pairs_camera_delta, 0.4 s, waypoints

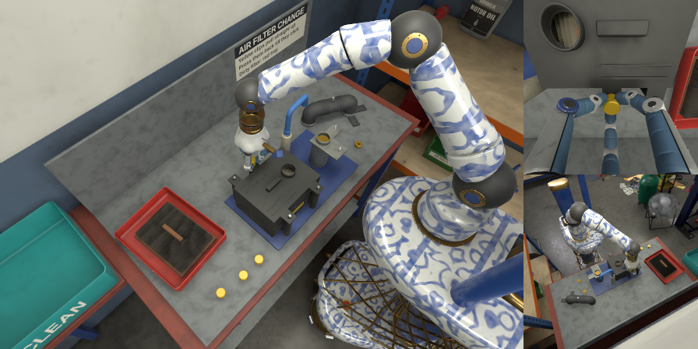R -27 -40 921, -1 53 85, -96 24 -16, 13, tips 0 -13 146, 13 8 145, -13 7 145. Base. Camera 1725, 1 -53 -85

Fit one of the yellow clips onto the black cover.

position x=+0 y=+8 z=+11 rotation rx=-0.1 ry=+0.0 rz=+0.0 grip=+7 thumb thumb_x=+0 thumb_y=+26 thumb_z=-17 index index_x=-32 index_y=-19 index_z=-26 middle middle_x=+31 middle_y=-17 middle_z=-26 | base forward=+0 left=+0 turn_left=+0.0
